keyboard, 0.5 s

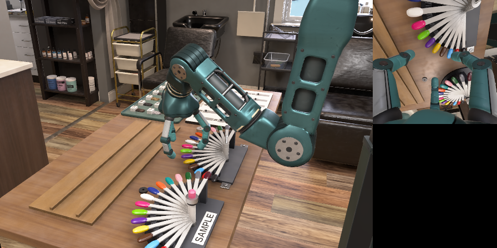R -11 412 773, 7 100 2, 46 -1 -89, 81, tips 0 -55 153, 41 23 152, -39 22 152. Base. Camera 1401, 0 42 91, 100 0 0

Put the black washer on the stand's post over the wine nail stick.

> a82 f28 s65 k1 q12 j3 x38 thumb 0 17 -12 index -15 -9 -13 middle 10 -6 -11
